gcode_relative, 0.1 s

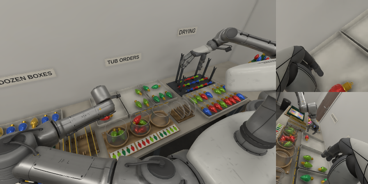R 517 -312 315, 7 16 -99, 38 91 17, 104, tips 9 -10 133, 25 112 135, 7 113 135, -11 113 131. L 628 250 96, 0 -1 -100, -100 1 0, 27, tips 14 -21 134, 16 -81 135, 7 -47 80, -11 -44 71. Base. Camera 31 328 685, 69 -37 -62, -46 -89 2

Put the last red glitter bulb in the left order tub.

T2 G91 G1 X0.0 Y0.0 Z0.0 A0.0 B0.0 C0.0 S27.2
